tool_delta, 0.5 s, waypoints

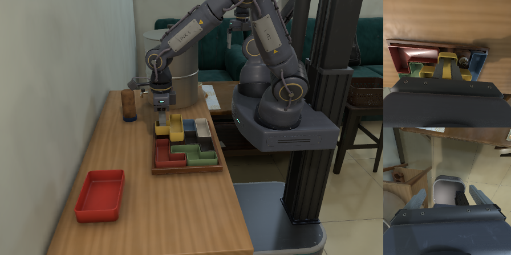R 241 375 1602, 0 100 0, 96 0 29, 110. L -95 479 937, 0 100 0, -8 0 100, 18. Base. Camera 556, 0 46 89, 100 0 0

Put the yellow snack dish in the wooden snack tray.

R500500500 L500500520500500499502 B500500500
